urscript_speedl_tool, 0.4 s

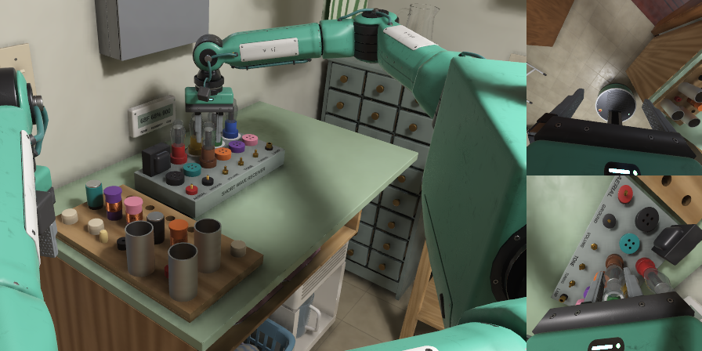R -99 545 1160, 0 100 -1, -99 0 -15, 36. L -250 407 461, 0 100 0, 14 0 99, 110. Base. Camera 1572, 3 49 87, 100 -6 0

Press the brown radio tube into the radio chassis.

speedl(in_tool([0.001, -0.002, 0.031, 0.00, 0.00, 0.00]), a=5) # right
rq_move(255) # right
speedl(in_tool([0.000, -0.001, 0.000, 0.00, 0.00, 0.00]), a=5) # left
rq_move(0) # left
set_base([0.000, 0.000, 0.000])
